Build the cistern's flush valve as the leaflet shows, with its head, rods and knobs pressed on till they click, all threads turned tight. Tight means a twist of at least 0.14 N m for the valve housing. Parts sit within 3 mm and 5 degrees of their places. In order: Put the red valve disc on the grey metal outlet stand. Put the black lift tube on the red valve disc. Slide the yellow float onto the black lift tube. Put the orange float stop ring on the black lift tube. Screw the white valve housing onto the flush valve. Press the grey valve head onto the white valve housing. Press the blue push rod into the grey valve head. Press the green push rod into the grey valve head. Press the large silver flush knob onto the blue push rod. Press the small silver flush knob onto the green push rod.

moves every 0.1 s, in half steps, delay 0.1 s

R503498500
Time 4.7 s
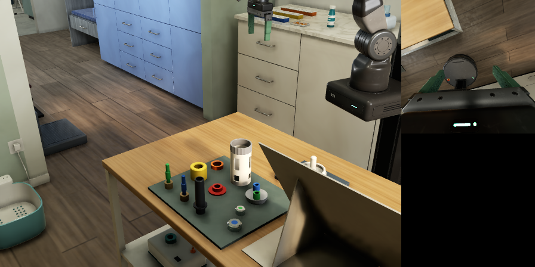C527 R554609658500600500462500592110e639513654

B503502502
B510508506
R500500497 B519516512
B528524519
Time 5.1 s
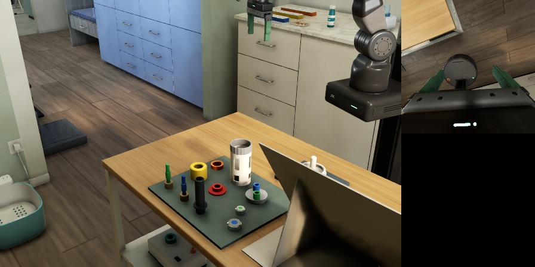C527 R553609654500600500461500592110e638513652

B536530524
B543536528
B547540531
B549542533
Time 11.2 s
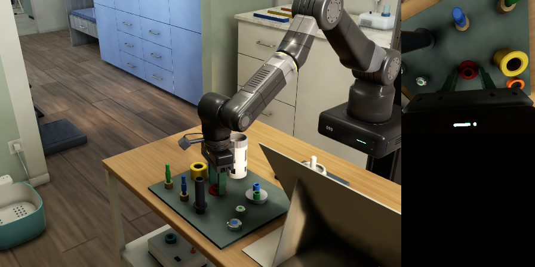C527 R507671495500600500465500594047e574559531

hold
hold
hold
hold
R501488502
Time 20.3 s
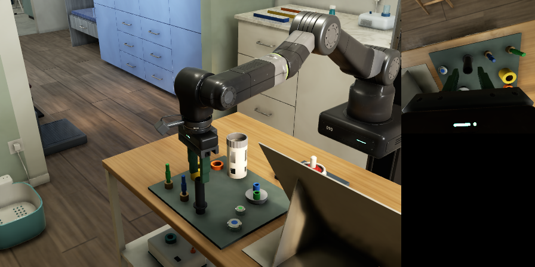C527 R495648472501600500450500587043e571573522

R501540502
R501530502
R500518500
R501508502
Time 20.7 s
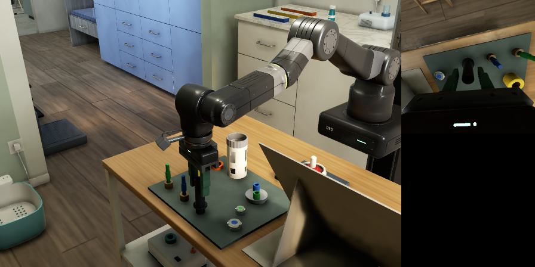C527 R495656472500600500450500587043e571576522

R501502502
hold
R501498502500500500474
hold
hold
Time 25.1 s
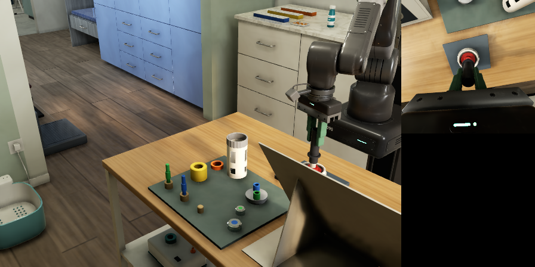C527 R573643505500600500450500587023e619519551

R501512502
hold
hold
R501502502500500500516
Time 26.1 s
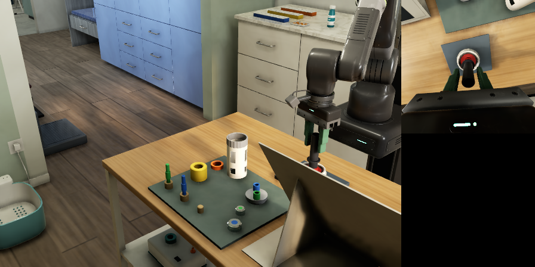C527 R573647505500600500450500587039e618520549

R500498503
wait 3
R501488502
R501474502
R501458502
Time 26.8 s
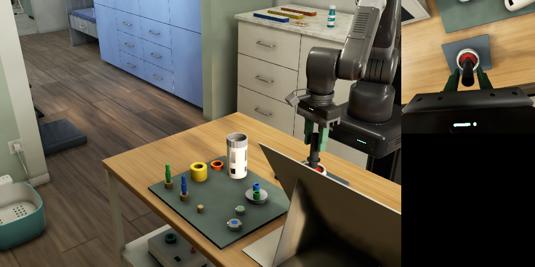C527 R573645505500600500450500587039e619520550

R501448502
R498446501
R491452502
R471468504
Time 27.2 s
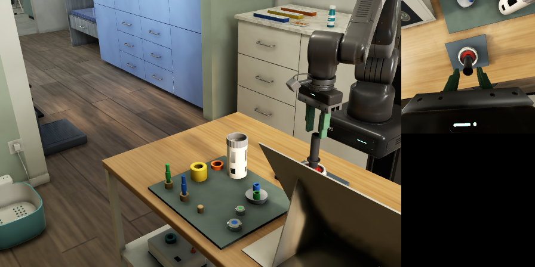C527 R573635504500600500450500587039e622517555

R450484507500500500528
R424496509500498500500
R404498512
R385500514501498502500
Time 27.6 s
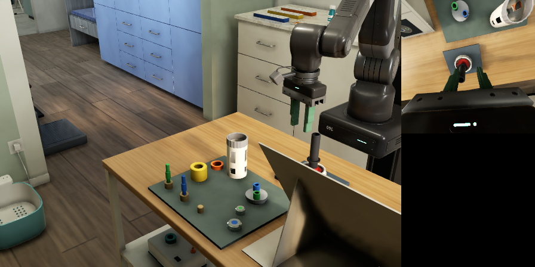C527 R560631506500600500450500586039e618518556

R375500514
R369502516500498500500
R368508517498496501500
R369524516
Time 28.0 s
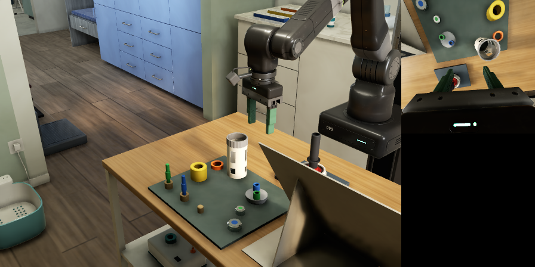C527 R533632508501600500448500586067e603525551

R374542515501498502500
R382560513501498502500
R394572512
R417572510498498501500
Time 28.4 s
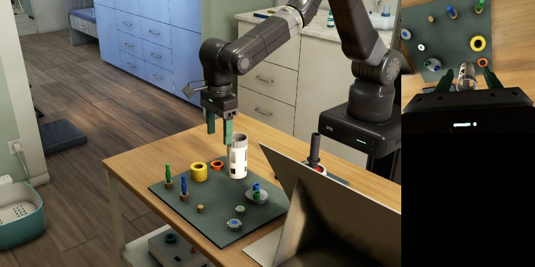C527 R507642511501600501447500585067e583539546

R439566506
R465550504
R486532501
R498514501
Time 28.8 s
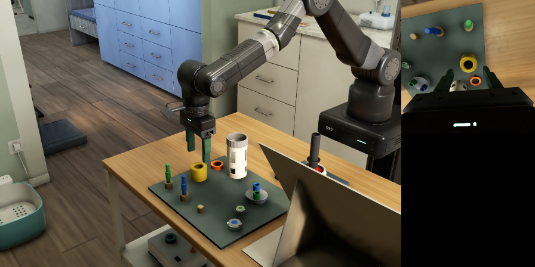C527 R495655512501600500446500584067e571552543

hold
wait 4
R502498499
hold
hold
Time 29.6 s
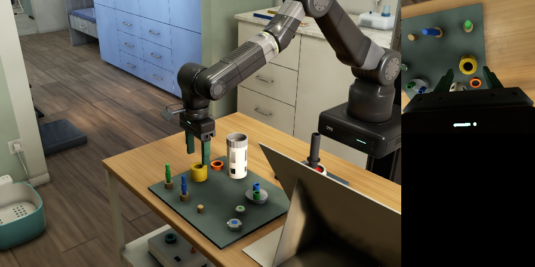C527 R495656512500600500446500584067e570553543

hold
R501504502
R501510502
R501520502
R503528500
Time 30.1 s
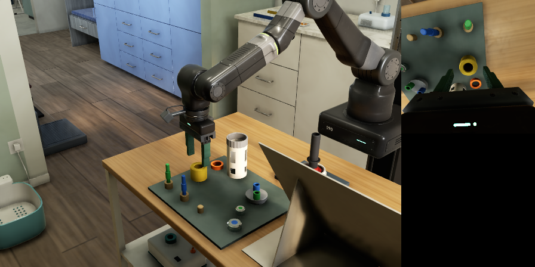C527 R494658512500600500446500584067e570554542

R503534500
R501534502
R501528502
R501518502
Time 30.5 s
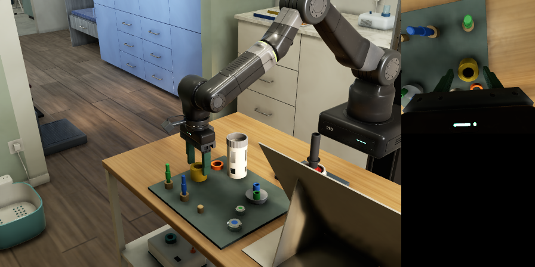C527 R495665512500600500446500584067e568557541

R503508500
hold
hold
R501498502500500500474
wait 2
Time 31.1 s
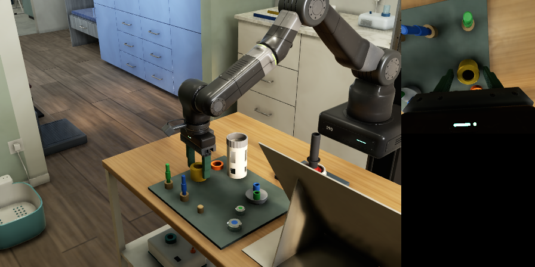C527 R495667512500600500446500584067e567558541

hold
hold
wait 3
R502488499501500502490
R502474499
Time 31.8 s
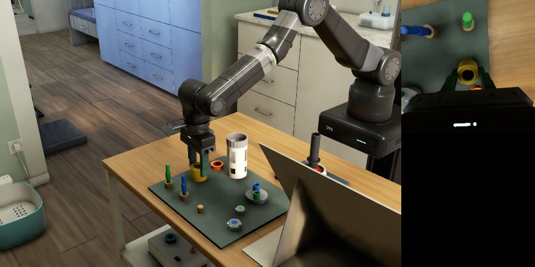C527 R495667512500600500446500584047e567558541

R503452500500500500500
R501432502
R504416502
R510404500
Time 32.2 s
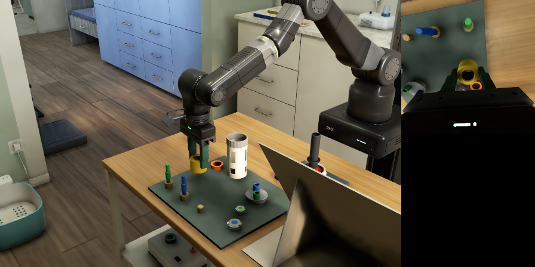C527 R495658512500600500446500584047e570554542

R528398497
R549400496
R572408493
R591418492
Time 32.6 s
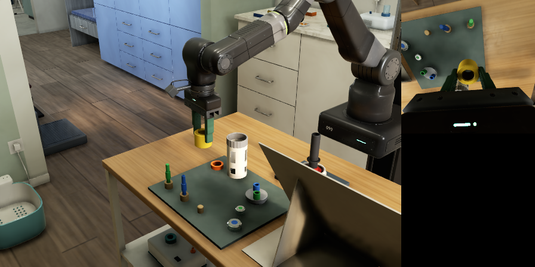C527 R500638511500600500446500584047e579542546

R607438490
R616458488
R623478488
R624492489
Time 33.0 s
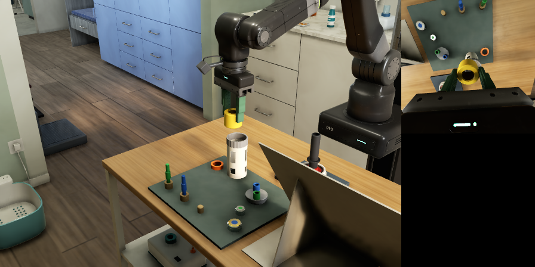C527 R522624509499600500446500584047e596528551

R624500489
R623502488
R619504488
R611504492
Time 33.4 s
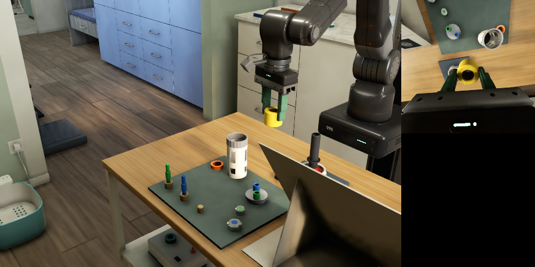C527 R548623507499600500446499584047e613519556

R597504492
R581502494
R556502495
R536502498
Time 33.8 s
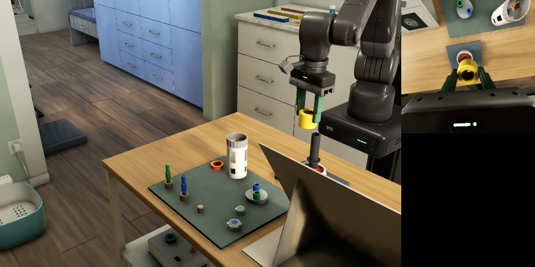C527 R569625505499600500446499584047e623515560

R517500500
hold
hold
hold
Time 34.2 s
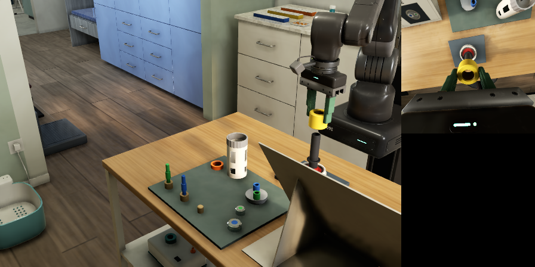C527 R574625505500600500446500584047e626514561

hold
hold
R500500503
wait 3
R500504500
R500510500
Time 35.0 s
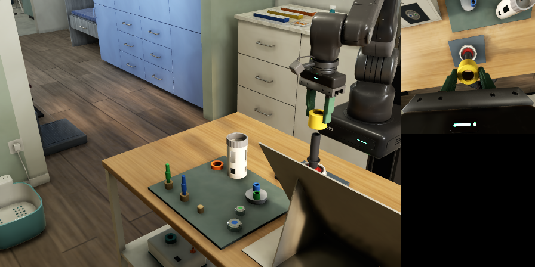C527 R574625505500600500446500584047e626515561

R500516503
R501520504
R501524502
R500524500
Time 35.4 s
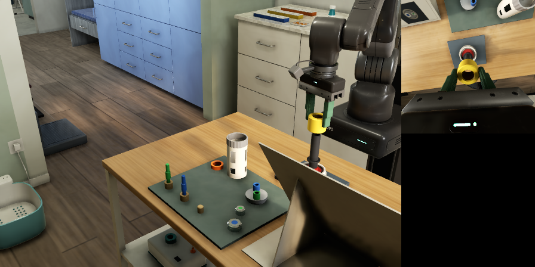C527 R574628505500600500446500584047e624515560

R501526502
R501530502
R501538502
R500546503
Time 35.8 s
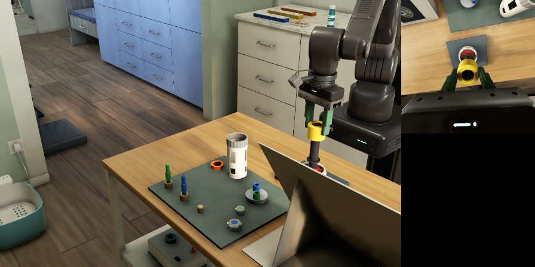C527 R574634505500600500446500584047e623517556

R500550503
R501550502
R501540502
R501528502
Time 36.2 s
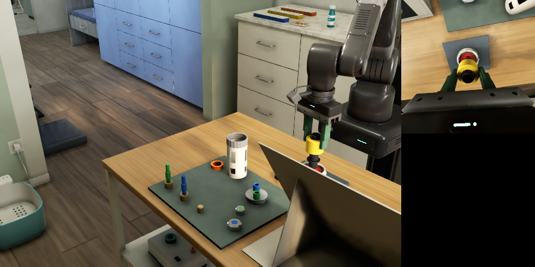C527 R574645505500600500446500584047e619520550

R501518502
R501512502
R501506502
hold
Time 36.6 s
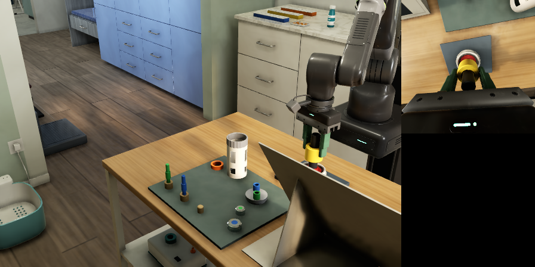C527 R574650504500600500446500584047e617522547

hold
R501498502
hold
hold
hold
R501500502500500500516
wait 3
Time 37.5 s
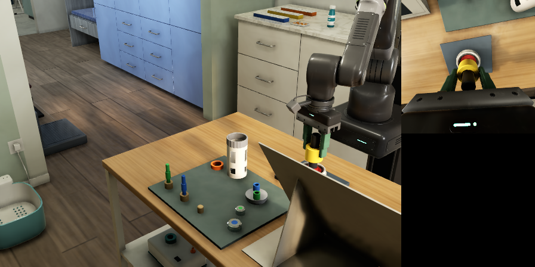C527 R574650504500600500446500584047e617522547

hold
R500498503
hold
hold
hold
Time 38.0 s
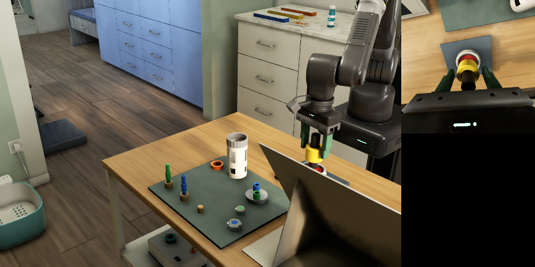C527 R573650505500600500446500584063e617522547

R501490502
R501480502
R501462502
R500446503
R490432507500504500500
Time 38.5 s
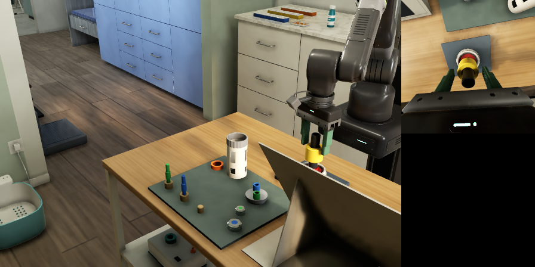C527 R574646505500600500446500584063e619520550

R477424510500508500500
R459424516500514497500
R444428522502518496500
R428440527502524496500
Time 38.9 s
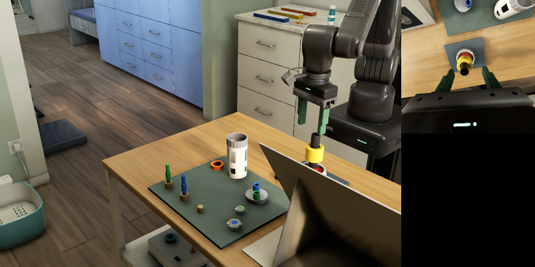C527 R569630506501600500451500587063e621516558

R417454530502528496494
R410474533502530496500
R407490532502530496500
R405498534502532496500
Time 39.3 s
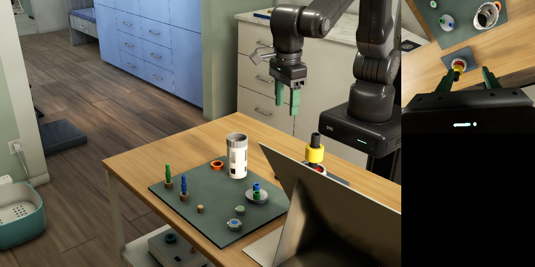C527 R552620512504600501469500595063e615517560

R405504534502532496500
R406520535500532497500
R408536534500530497500
R413554530500528497500
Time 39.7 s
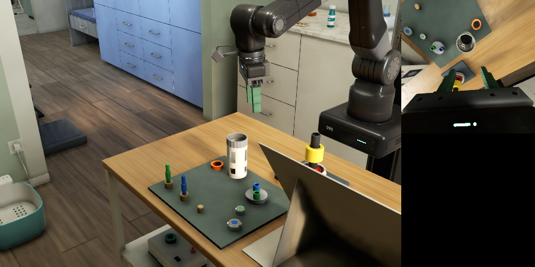C527 R531622519508600501492500600057e600524557

R420568527500526497500
R434582525500524497500
R447588520499518498500
R467590512499512498500
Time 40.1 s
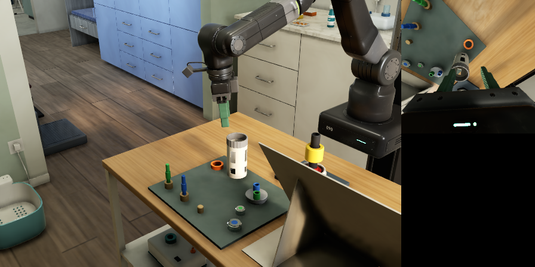C527 R513636524511599499512499599057e584534554

R483586508498506501500
R495576504
R501562502
R502544499
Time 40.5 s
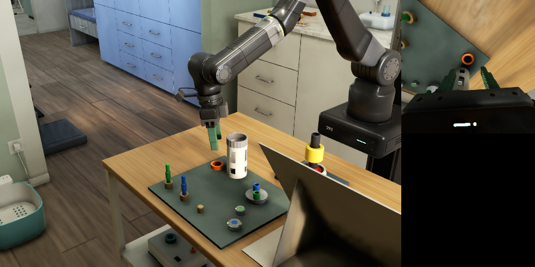C527 R508655526512599498518500598057e574544551

R503528500
R503512500
hold
hold
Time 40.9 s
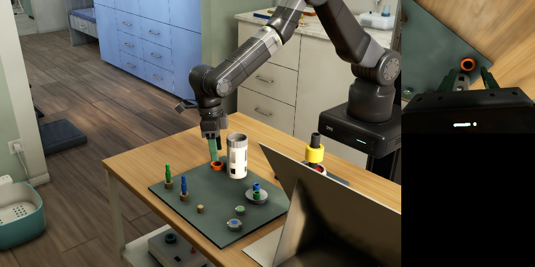C527 R508662526512599498518500598057e572547550

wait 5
R503504500
R503510500
R503520500
R501526502
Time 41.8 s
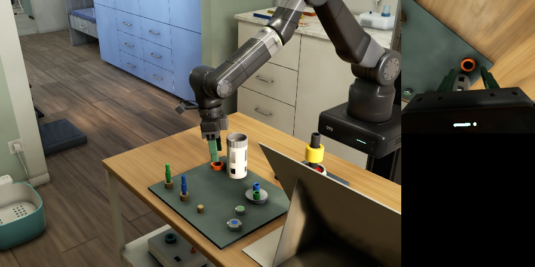C527 R508663526512599498518500598057e571547549

R501530502
R500530500
R502522499
R503514500
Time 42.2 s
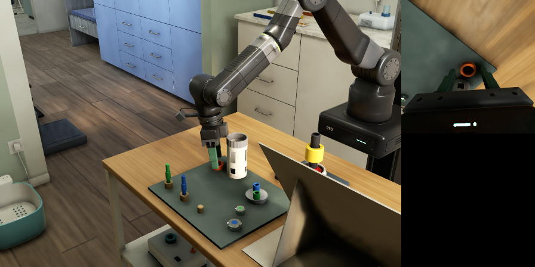C527 R508669526512599498518500598057e569551548

hold
R501502502
R501498502500500500474
hold
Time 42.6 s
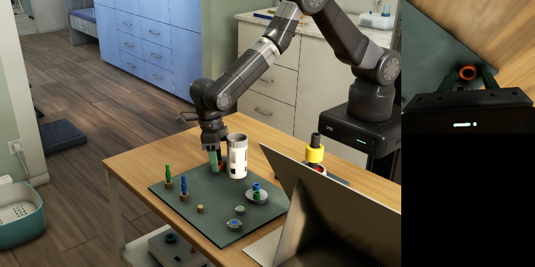C527 R508672526512599498518500598057e568552548

hold
hold
hold
hold
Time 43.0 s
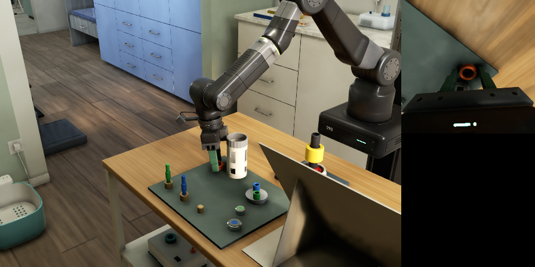C527 R508671526512599498518500598037e568552548

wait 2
R502490499500500500490
R502478499
R503458500
R501442502
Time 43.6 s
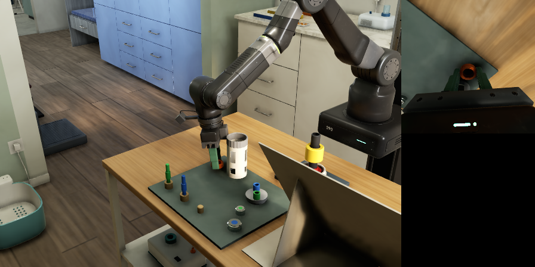C527 R508669526512599498518500598037e569551548

R501426502
R503416500
R503410500
R503410500
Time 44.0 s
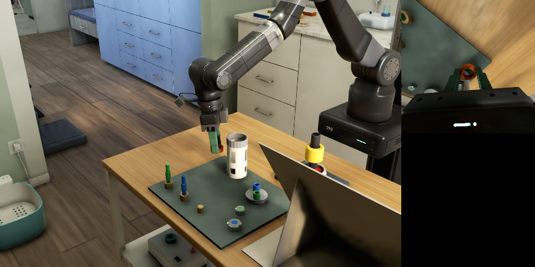C527 R508655526512599498518500598037e574543551

R504418499
R510428497500498500500
R527444492500494500500
R545458486500490500500
